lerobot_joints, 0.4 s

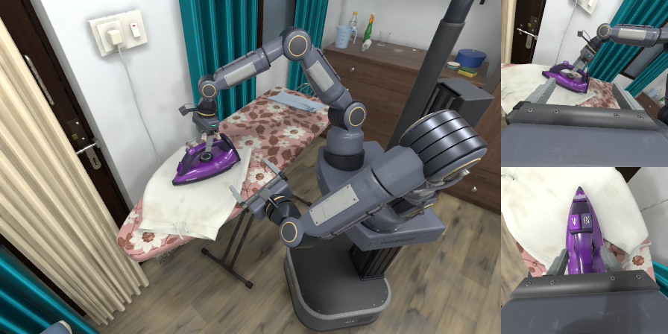R joints -11 42 -16 72 -3 56 -30, 614 -205 987, 19 11 -97, 50 -87 0, 62. L joints 14 25 -1 115 81 68 60, 475 101 1089, 36 -93 -7, -84 -36 41, 110. Torso joints 524. Camera 552 637 1615, -10 -73 -67, -99 14 0
{"right_j1.pos": -11.3, "right_j2.pos": 41.9, "right_j3.pos": -16.1, "right_j4.pos": 72.1, "right_j5.pos": -3.0, "right_j6.pos": 55.7, "right_j7.pos": -30.2, "right_grip.pos": 56, "left_j1.pos": 14.1, "left_j2.pos": 25.3, "left_j3.pos": -1.2, "left_j4.pos": 115.0, "left_j5.pos": 81.3, "left_j6.pos": 68.2, "left_j7.pos": 59.5, "left_grip.pos": 100, "t1.pos": 524.0}

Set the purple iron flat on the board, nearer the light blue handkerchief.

{"right_j1.pos": -10.0, "right_j2.pos": 44.1, "right_j3.pos": -15.7, "right_j4.pos": 73.6, "right_j5.pos": -2.8, "right_j6.pos": 51.7, "right_j7.pos": -30.7, "right_grip.pos": 56, "left_j1.pos": 14.1, "left_j2.pos": 25.3, "left_j3.pos": -1.2, "left_j4.pos": 115.0, "left_j5.pos": 81.3, "left_j6.pos": 68.2, "left_j7.pos": 59.5, "left_grip.pos": 100, "t1.pos": 524.0}
